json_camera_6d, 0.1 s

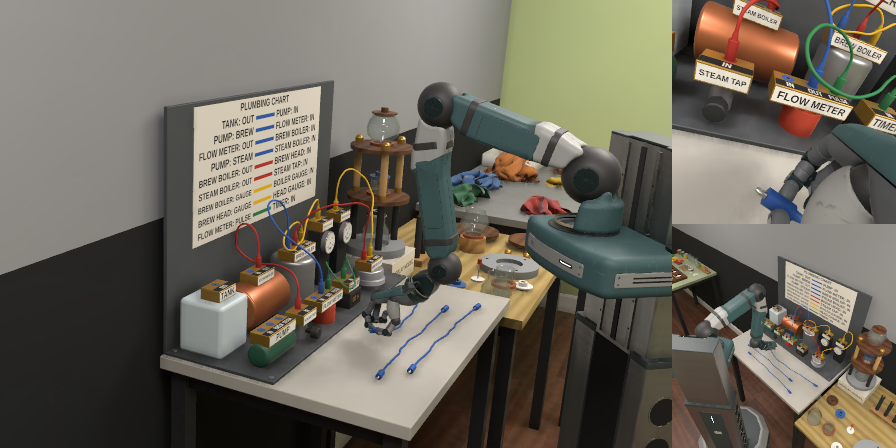R 88 256 1872, -34 94 7, -64 -28 72, 1, tips 18 33 106, 19 55 108, 6 44 64. Base. Camera 777, 6 -96 -27
{"arm": {"position": [0.088, 0.256, 1.872], "rotation": [-0.695, -0.193, -0.693, -0.636, -0.284, 0.717], "gripper": 0.001, "thumb": [0.018, 0.033, 0.106], "index": [0.019, 0.055, 0.108], "middle": [0.006, 0.044, 0.064]}, "base": [0.000, 0.000, 0.000]}

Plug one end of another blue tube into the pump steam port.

{"arm": {"position": [0.084, 0.246, 1.851], "rotation": [-0.598, -0.086, -0.797, -0.737, -0.331, 0.589], "gripper": 0.000, "thumb": [0.020, 0.052, 0.095], "index": [0.024, 0.033, 0.094], "middle": [0.006, 0.045, 0.063]}, "base": [0.000, 0.000, 0.001]}
